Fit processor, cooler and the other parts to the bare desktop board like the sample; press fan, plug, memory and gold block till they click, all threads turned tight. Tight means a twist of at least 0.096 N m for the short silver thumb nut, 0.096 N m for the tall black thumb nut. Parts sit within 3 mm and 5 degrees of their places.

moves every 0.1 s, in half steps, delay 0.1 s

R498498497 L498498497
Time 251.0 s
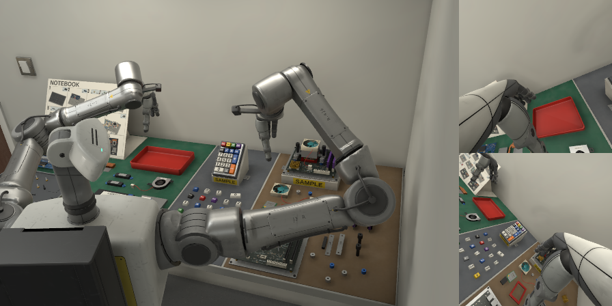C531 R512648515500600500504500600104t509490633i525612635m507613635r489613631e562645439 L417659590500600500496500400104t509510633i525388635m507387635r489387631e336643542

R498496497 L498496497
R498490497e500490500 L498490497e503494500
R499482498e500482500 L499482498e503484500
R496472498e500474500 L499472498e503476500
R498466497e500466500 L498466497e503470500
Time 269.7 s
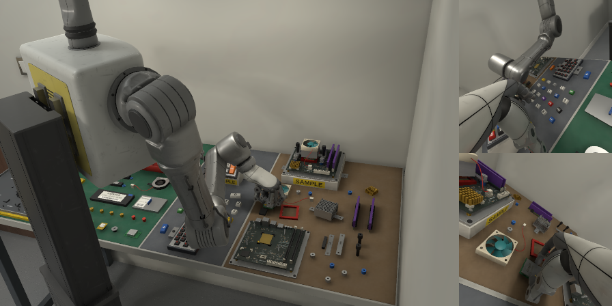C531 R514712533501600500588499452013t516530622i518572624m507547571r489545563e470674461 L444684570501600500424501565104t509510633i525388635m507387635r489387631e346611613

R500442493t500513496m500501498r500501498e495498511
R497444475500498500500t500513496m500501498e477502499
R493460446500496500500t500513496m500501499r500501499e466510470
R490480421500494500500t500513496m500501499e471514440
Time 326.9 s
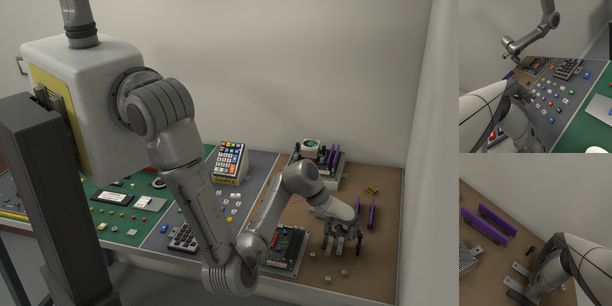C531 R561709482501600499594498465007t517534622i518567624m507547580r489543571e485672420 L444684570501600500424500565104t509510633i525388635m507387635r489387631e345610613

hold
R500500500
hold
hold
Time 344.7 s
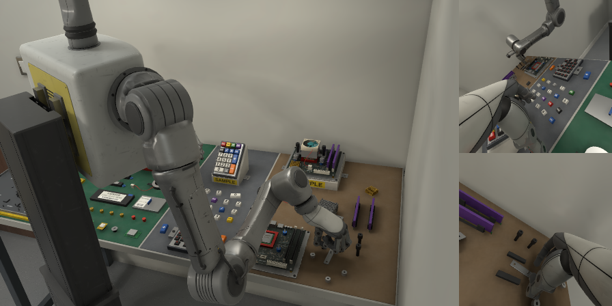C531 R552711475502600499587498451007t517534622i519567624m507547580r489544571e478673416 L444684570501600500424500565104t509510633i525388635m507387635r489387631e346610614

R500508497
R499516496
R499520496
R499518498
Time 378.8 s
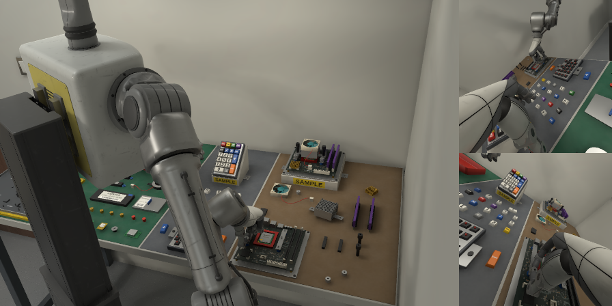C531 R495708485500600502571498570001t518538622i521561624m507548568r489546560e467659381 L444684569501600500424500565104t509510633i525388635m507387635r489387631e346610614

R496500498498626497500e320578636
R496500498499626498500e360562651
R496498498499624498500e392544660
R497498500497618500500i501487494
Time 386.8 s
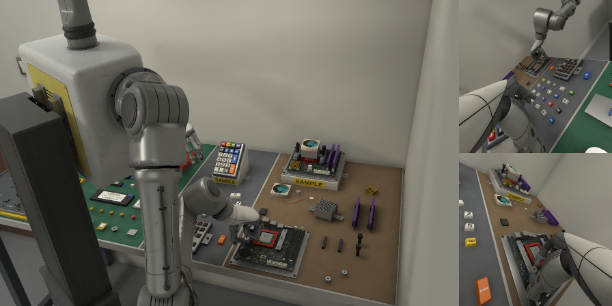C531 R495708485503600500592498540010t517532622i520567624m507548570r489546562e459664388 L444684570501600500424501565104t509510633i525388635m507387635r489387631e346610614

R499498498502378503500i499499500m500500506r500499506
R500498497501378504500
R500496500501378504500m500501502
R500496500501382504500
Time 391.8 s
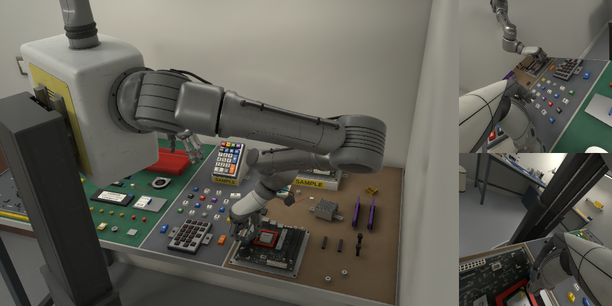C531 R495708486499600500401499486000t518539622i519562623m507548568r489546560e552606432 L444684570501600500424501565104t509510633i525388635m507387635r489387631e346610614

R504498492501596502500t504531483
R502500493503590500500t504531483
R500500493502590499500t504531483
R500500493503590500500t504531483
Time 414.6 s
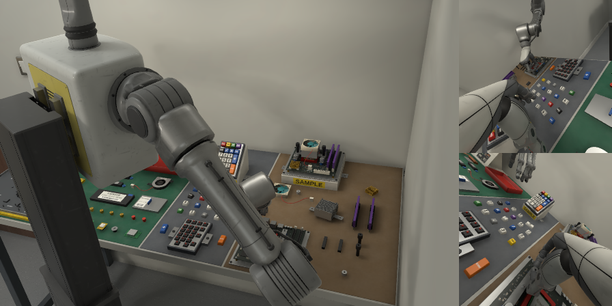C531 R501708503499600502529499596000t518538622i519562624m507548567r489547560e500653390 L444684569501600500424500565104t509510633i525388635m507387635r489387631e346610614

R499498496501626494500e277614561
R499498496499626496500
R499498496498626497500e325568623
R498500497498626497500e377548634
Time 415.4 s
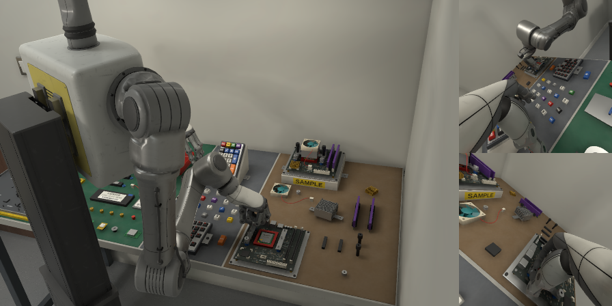C531 R501708502501600500590499457001t518538622i519561623m507548567r489547560e444677433 L444684570501600500424501565104t509510633i525388635m507387635r489387631e346610614

Rt500500499i500501500e525502534
R500496497499468498500t500499500
R502496496499414498500i500501500e568498396
R502496496500384500500t500499500i500501500
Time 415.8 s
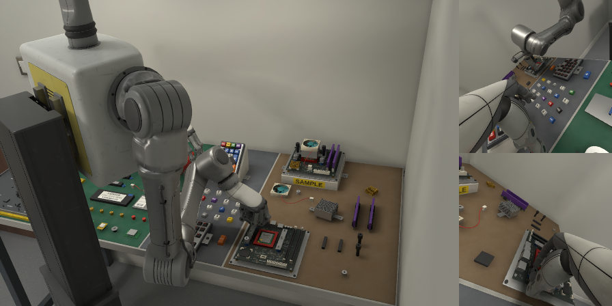C531 R501708502503600499591497459004t517536622i519563624m507548567r489547560e449677434 L444684570501600500424501565104t509510633i525388635m507387635r489387631e346610614

R502498496500376500500t500498500i500502500e622468355
R502498499501374502500
R500498500501374502500e659424375
R498496501501374502500i499502500m500499506r500498505
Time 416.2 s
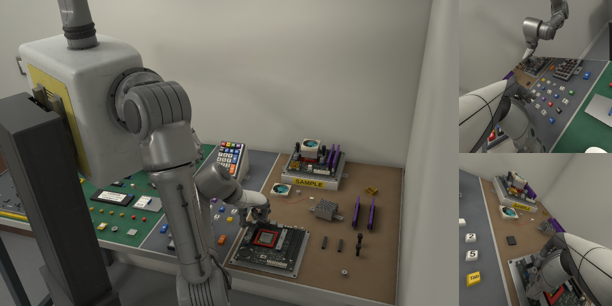C531 R502708502503600500591498542006t517534622i519565624m507548567r489547560e471672407 L444684570501600500424501565104t509510633i525388635m507387635r489387631e346610614

R499496498501374502500t500501500r500498506
R499496498502374503500m500499507r500498507e689368457
R497496500502374503500m500500506r500499506
R498496501501376504500m500500505
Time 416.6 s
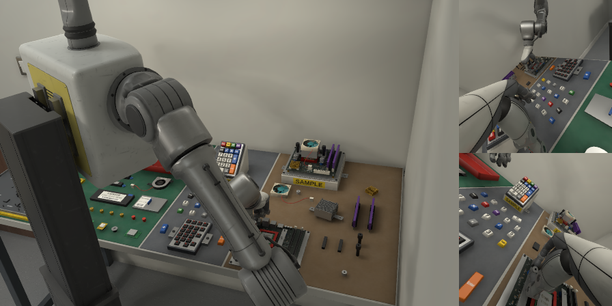C531 R501708502503600501526499597006t517535622i518567624m507547575r489544567e506651392 L444684570501600500424500565104t509510633i525388635m507387635r489387631e346610614

R500496500501378504500e661356571
R503494498501388504500m500500502r500500501e626376589
R500494500501398504500r500500501e602392604
R496494501501402504500e596388635
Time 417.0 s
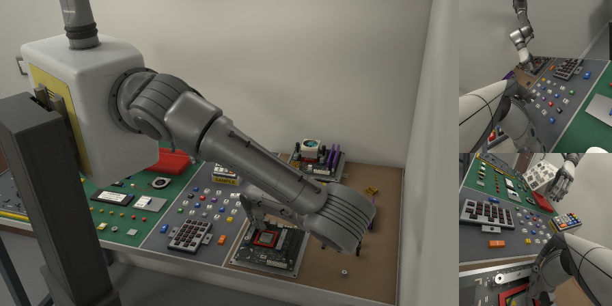C531 R502708502501600501448499585006t517535622i518567624m507546579r489544570e537624403 L444684570500600500424500565104t509510633i525388635m507387635r489387631e346610614

R497496502500400503500e583390662
R501494502498396501500
R498494501498390501500
R493494500497380502500
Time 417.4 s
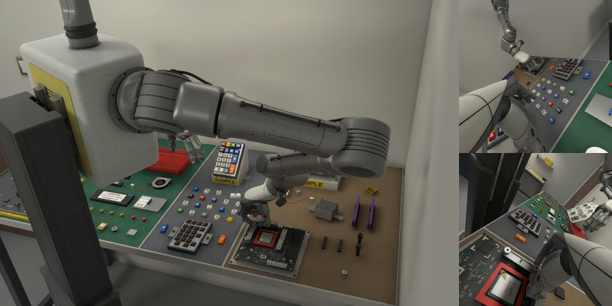C531 R502708503500600501405499531006t517535622i518568624m507546579r489544571e552605431 L444684570500600500424500565104t509510633i525388635m507387635r489387631e346610614

R492494499497374502500
R493494500498374501500m500501501
R494496499497374500500e478502630
R494500499497374500500t500499500
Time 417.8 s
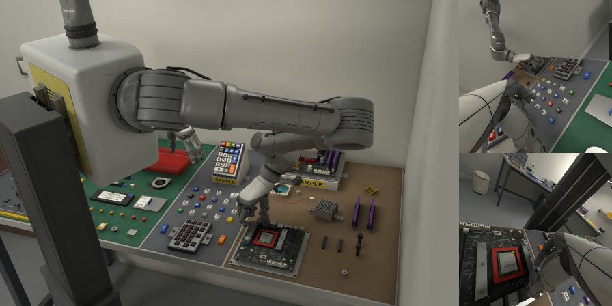C531 R501708502498600500414499449006t517535622i518567624m507547580r489544571e552604455 L444684570500600500424500565104t509510633i525388635m507387635r489387631e346610614

R497500500497374500500e465496622
R496498498499374498500
R498498497499374498500
R496498495499374498500t500501500i500498500e460490588
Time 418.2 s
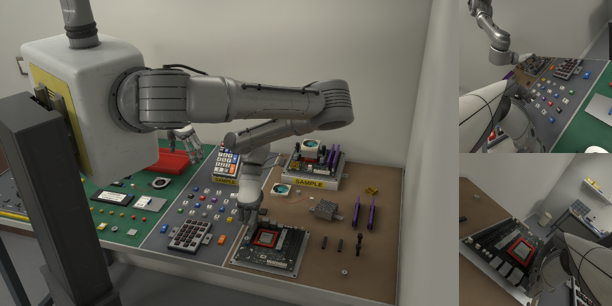C531 R501708502499600498484498401007t517534622i518567624m507547580r489544571e546603477 L444684570500600500424500565104t509510633i525388635m507387635r489387631e346610614

R498500497499374498500t501504500i501495500
R498500497502378499500t501505500i501495500
R498500497500414500500t500499500i501494500
R496500495500460500500t500501500i500498499
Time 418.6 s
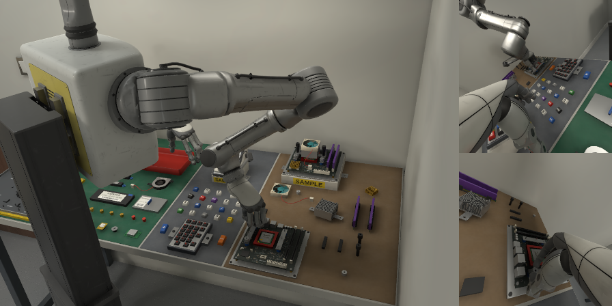C531 R501708502501600499563498423003t517536623i519563624m507547580r489544571e539601492 L443684570501600500424501565104t509510633i525388635m507387635r489387631e346610614

R499500496t501507497i501493496m500500498r500500499
Rt501514495i502489493m500500496r500500497
R499500498500502500500t501512496i502490495
R499498498500538500500t501507498i501495498m500500497r500500497
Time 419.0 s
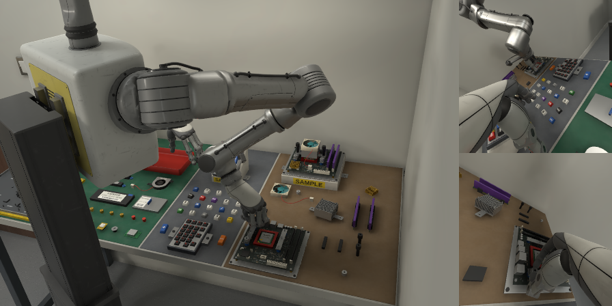C531 R501708502501600498570498428002t517537622i519561623m507547577r489544569e538601494 L444684570501600500424501565104t509510633i525388635m507387635r489387631e346610614

R499498498502586499500t500507498m500500497r500500497
R499498498502616499500t501507498m500500497r500500497
R500500500500624500500t501509497i501492496m500500497r500501497
R500498500500624503500t501510497i501491496m500500497r500501497
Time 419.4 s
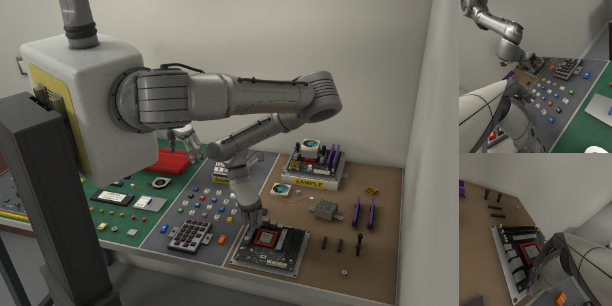C531 R500708502502600498518498402002t517537622i519562623m507547574r489544565e541602488 L444684570501600500424501565104t509510633i525388635m507387635r489387631e346610614

R502498499501624502500t501512496i502490495m500500497r500501497e535508413
R502498499501624502500t501513495i502489494m500500497r500501497
R502498499501626502500t501514495i502487494m500500497e531504393
R502500499501626502500t501514495m500501498r500501499
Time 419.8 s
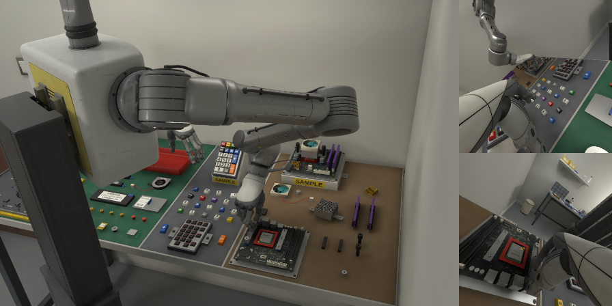C531 R500708503499600498428498431001t518538622i519561623m507548569r489546561e550604465 L444684570501600500424501565104t509510633i525388635m507387635r489387631e346610614

R503498498503624500500t501514495
R503498498503624500500t501514495m500501499e515496375
R504500495503624500500t501513495i503487493
R504500495503618500500t501513495
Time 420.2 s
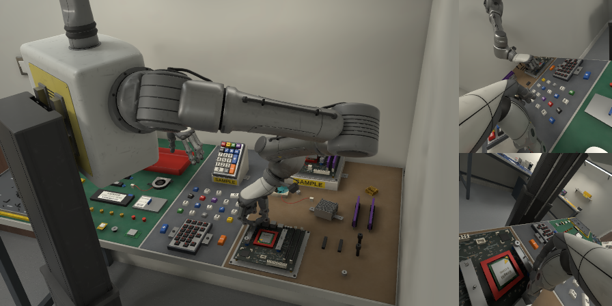C531 R501708503499600499401499510001t518538622i519562624m507549568r489546561e553604441 L444684570501600500424501565104t509510633i525388635m507387635r489387631e346610614

R502500496504612502500t501513495e476536362
R499500496504606502500t501512496e447578343
R498498494504602502500t501512496
R498498494504600499500t501513495
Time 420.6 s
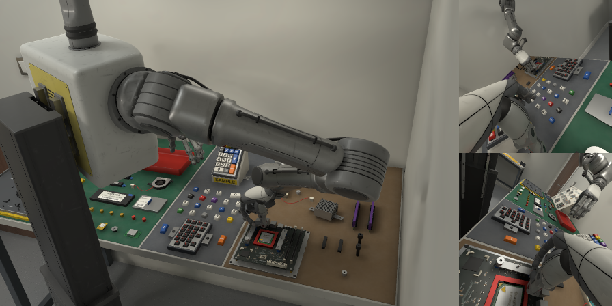C531 R501708503498600500428499569001t518538622i521562623m507549568r489546561e549611420 L444684570501600500424501565104t509510633i525388635m507387635r489387631e346610614

R498500497503604498500
R498500497503610498500
R499498496503618498500
R499498496502624496500
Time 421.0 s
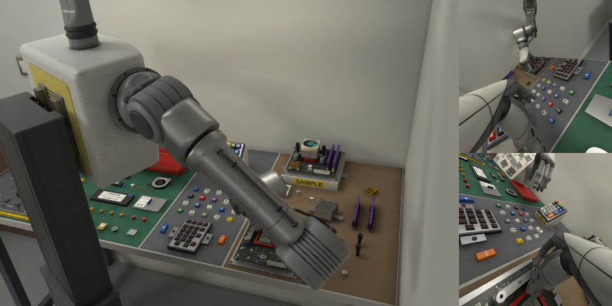C531 R501708503498600501493499600000t518538622i521562623m507549568r489546561e524636395 L444684569500600500424500565104t509510633i525388635m507387635r489387631e346610614

R499500496501626494500
R499500496499626496500
R499498496499626496500
R498498497499626496500e309574619
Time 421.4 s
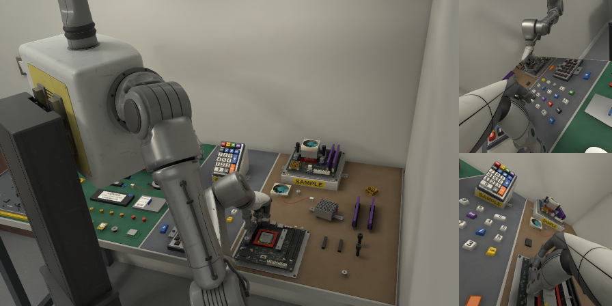C531 R501708502500600502578499562000t518538622i521561623m507549568r489546561e470669399 L443684570501600500424501565104t509510633i525388635m507387635r489387631e346610614

R498500497498626497500e364550633
R498500497498626497500e401534643
R498498497499624498500e416520650
R498498497497618500500t502512496i500488494e455512642
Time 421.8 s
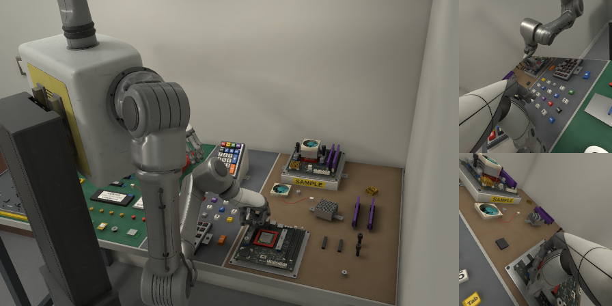C531 R501708502502600501598499480001t518538622i521561623m507549568r489546561e446676426 L444684570500600500424500565104t509510633i525388635m507387635r489387631e346610614

R497498500497586500500t501506498i500495498e500506599
R499498498497546500500t500501500i501500500e521504546
R499496496499482498500t500499500i501500500
R502496496499424498500i501500500e563498407
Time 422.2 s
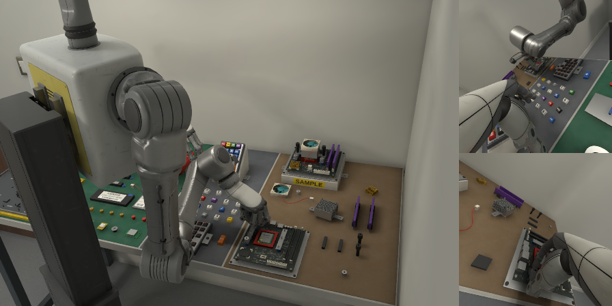C531 R501708502502600499586498449003t517537622i521563624m507549568r489546561e448677435 L444684570501600500424501565104t509510633i525388635m507387635r489387631e346610614

R502496496500386500500t500499499i500500499
R502498496500376500500t500499499i500501499e616470354
R500498497500374500500i500502499
R502498499501374502500t500499500e655430373
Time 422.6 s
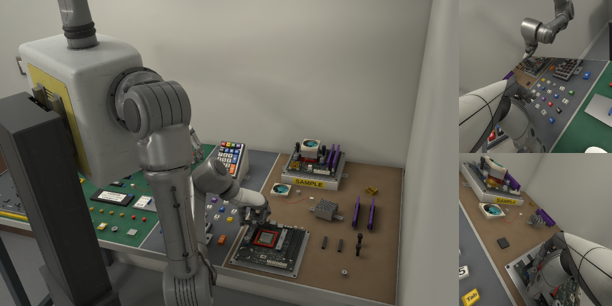C531 R501708502503600500599497517005t517535621i521564623m507549568r489546561e462675415 L443684569501600500424501565104t509510633i525388635m507387635r489387631e346610614

R500498500501374502500i500501500m500500501
R500496500502374503500t500500501i499502501m500499504r500499503e683388419
R498496501502374503500i498502501m500498507r500498506
R499496498502374503500m500498508r500497507
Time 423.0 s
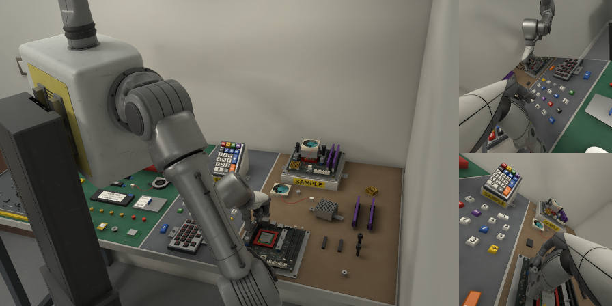C531 R501708503502600501540498592006t517535622i520566624m507547572r489545564e504652392 L444684570501600500424500565104t509510633i525388635m507387635r489387631e346610614

R497496500502376503500m499500506r500499506e687346532
R502496499501380504500i499500500m499500504r500500504e670350567
R504496499500388503500m500500503r500500503e634372586
R500494500501396504500e604394602
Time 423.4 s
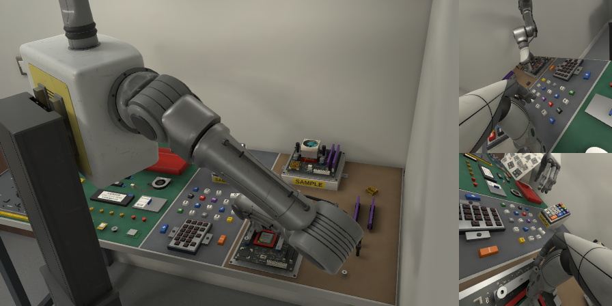C531 R501708502501600501468499595006t517535622i519567624m506547578r489544570e530631398 L444684570500600500424500565104t509510633i525388635m507387635r489387631e346610614

R496494501501400504500e597390630
R497494502500400503500
R501494502498398501500e563408665
R500494500497392500500
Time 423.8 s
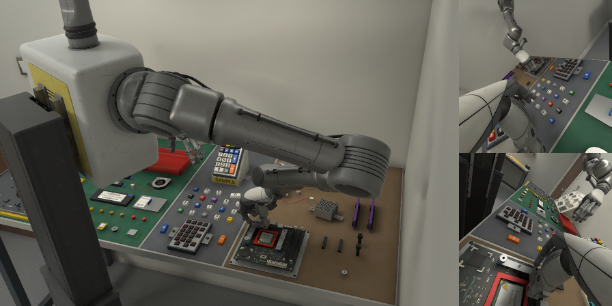C531 R502708503500600502410499543006t517535622i518567624m507547579r489543571e552605429 L444684570500600500424500565104t509510633i525388635m507387635r489387631e346610614

R493494500497382502500
R493494500497376502500m500500501
R493494500497374502500e486506634
R494496499497374500500
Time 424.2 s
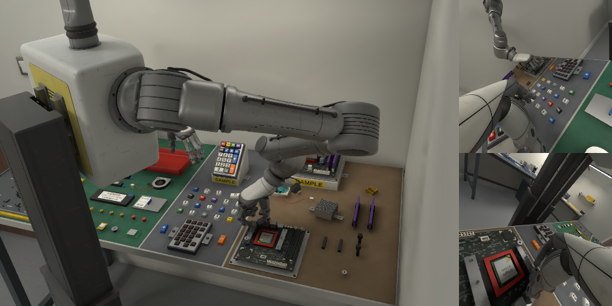C531 R501708502498600500404499473006t517535622i518567624m507546580r489543571e553604448 L444684570500600500424500565104t509510633i525388635m507387635r489387631e346610614

R496498501499374498500t500499500e473498629
R497500500499374498500
R499498498499374498500
R498498497499374498500e460492601
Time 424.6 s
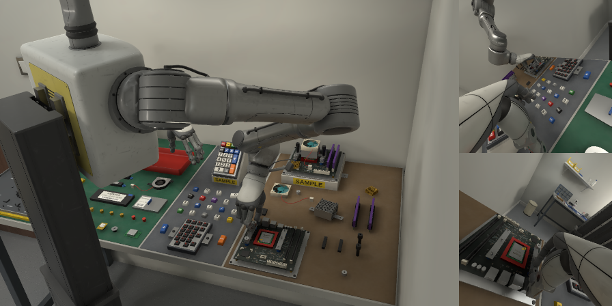C531 R501708502499600499459499409006t517534622i518567624m507547580r489543571e549603471 L444684570500600500424500565104t509510633i525388635m507387635r489387631e346610614

R498498497499374498500
R498500497499374498500t500503500i500496500
R499502496500374497500t501505500i501495500
R498500497500404497500t500501500i500495500
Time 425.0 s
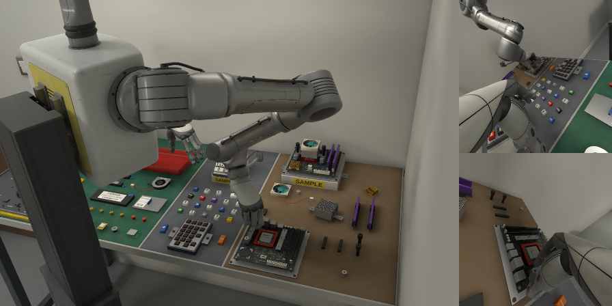C531 R501708502500600498544498410004t517535622i519565624m507547580r489543571e541602488 L443684570501600500424501565104t509510633i525388635m507387635r489387631e346609614

R498498497499452498500t500499500i501495500
Rt500504499i500496498
Rt501510497i502491495m500500497r500500497
Rt502516494i503487492
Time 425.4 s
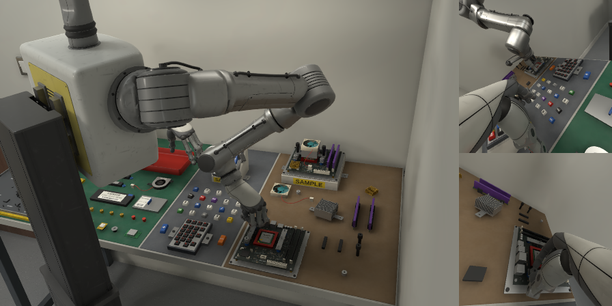C531 R501708502502600498570497429002t517536622i519562624m507547579r489543570e538601495 L444684570501600500424500565104t509510633i525388635m507387635r489387631e346610614

Rt502516494m500500496r500500497
Rt501515495i501487493m500500497r500500497
Rt501514495m500500497r500500497
Rt501514495m500500497r500500497
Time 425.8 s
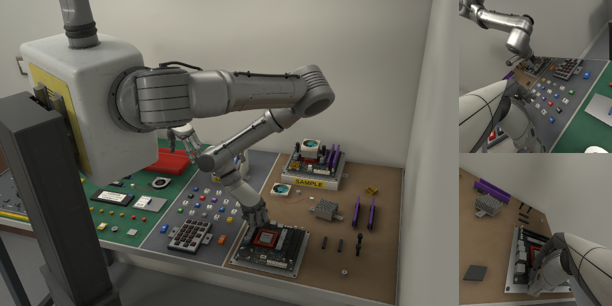C531 R501708502502600498570497429000t518538622i519561623m507547575r489543567e537601495 L444684570501600500424501565104t509510633i525388635m507387635r489387631e346609614

R499498498t502514495m500500497r500501497
Rt502514495m500500497r500501497
Rt501514495m500500497r500501497
R499498498502510499500t501514495i503486493m500500497r500501498
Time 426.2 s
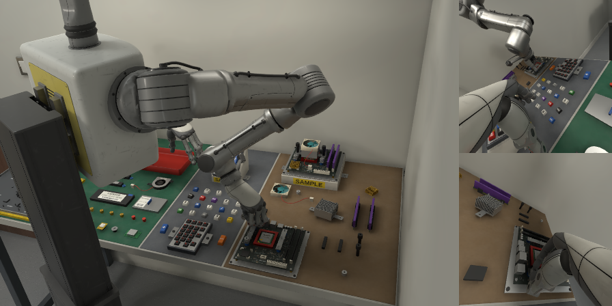C531 R501708502502600498570497429000t518538622i519562623m507547571r489544563e537601495 L444684570501600500424501565104t509510633i525388635m507387635r489387631e346609614

R499498498502552499500t501514495m500501498
R499498498501596502500t501514495m500501498r500502499
R500498500501620502500t501514495m500501499
R500500500501624502500t501514495m500501499
